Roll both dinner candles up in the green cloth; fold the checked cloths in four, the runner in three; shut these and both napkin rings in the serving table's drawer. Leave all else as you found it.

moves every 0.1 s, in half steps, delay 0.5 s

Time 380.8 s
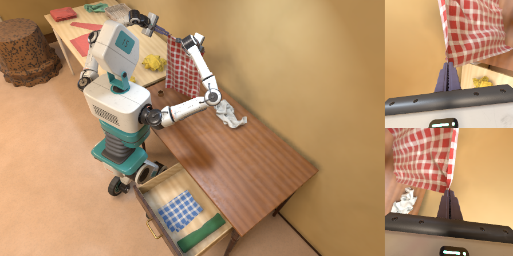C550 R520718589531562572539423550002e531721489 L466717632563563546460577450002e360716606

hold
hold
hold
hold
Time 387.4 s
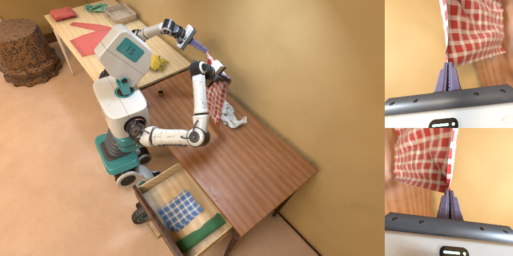C550 R552714517563560549557421523002e511720425 L526714581580560510444579476002e421715611

hold
hold
hold
hold
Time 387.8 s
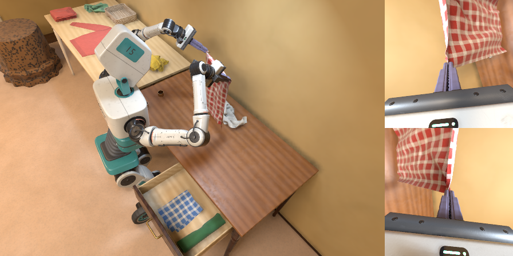C550 R552714517563560549557421523002e511720425 L526714581580560510444579476002e421715611

hold
hold
hold
hold
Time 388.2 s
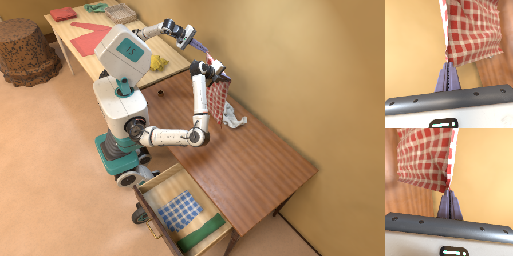C550 R552714517563560549557421523002e511720425 L526714581580560510444579476002e421715611

hold
hold
hold
hold
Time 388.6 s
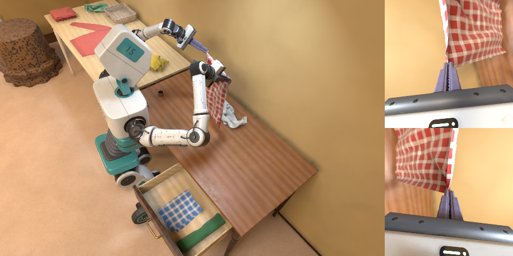C550 R552714517563560549557421523002e511720425 L526714581580560510444579476002e421715611

hold
hold
hold
hold
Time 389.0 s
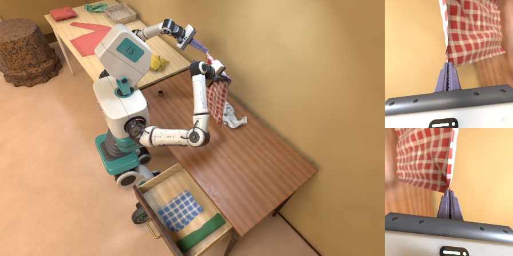C550 R552714517563560549557421523002e511720425 L526714581580560510444579476002e421715611

hold
hold
hold
hold
